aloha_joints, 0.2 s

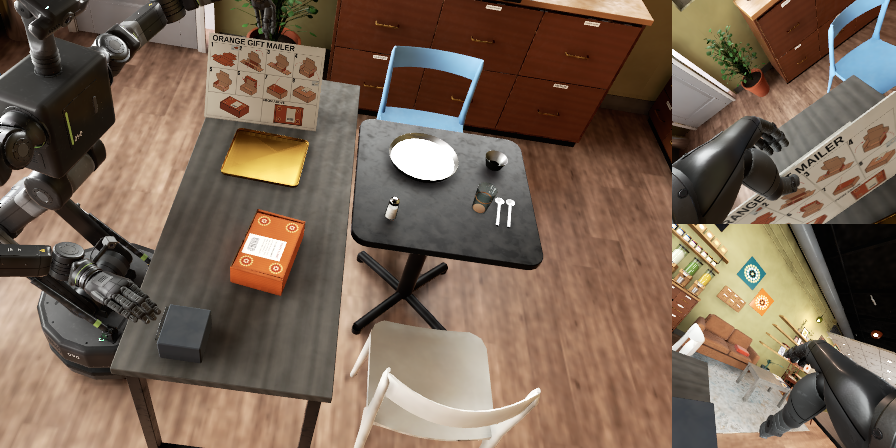R joints 14 90 -40 127 -29 -56 115, 477 -426 216, 74 -19 -64, 62 -16 77, 96, tips 15 -12 123, 21 106 124, 4 106 126, -12 107 121, -28 104 102. L joints 59 91 -34 69 63 -98 73, 326 735 291, 17 -25 -95, 12 -96 27, 45, tips 15 -17 124, 21 -77 125, 4 -77 125, -12 -78 121, -28 -79 109. Torso joints 291. Base. Camera 970 -1032 1385, -10 66 -74, 95 29 13
[1.023, 1.580, -0.594, 1.202, 1.096, -1.705, 1.278, 0.47, 0.015, -0.017, 0.124, 0.021, -0.077, 0.125, 0.004, -0.077, 0.125, -0.012, -0.078, 0.121, -0.028, -0.079, 0.109, 0.250, 1.575, -0.699, 2.209, -0.513, -0.979, 2.007, 1.00, 0.015, -0.012, 0.123, 0.021, 0.106, 0.124, 0.004, 0.106, 0.126, -0.012, 0.107, 0.121, -0.028, 0.104, 0.102, 0.291, 0.000, 0.000, 0.000]

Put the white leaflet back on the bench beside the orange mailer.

[0.986, 1.613, -0.634, 1.244, 1.154, -1.660, 1.327, 0.37, 0.015, -0.022, 0.124, 0.021, -0.073, 0.125, 0.004, -0.072, 0.125, -0.012, -0.073, 0.121, -0.028, -0.073, 0.109, 0.250, 1.575, -0.699, 2.210, -0.513, -0.979, 2.007, 1.00, 0.015, -0.012, 0.123, 0.021, 0.105, 0.125, 0.004, 0.106, 0.126, -0.012, 0.107, 0.121, -0.028, 0.104, 0.102, 0.291, 0.000, 0.000, 0.000]
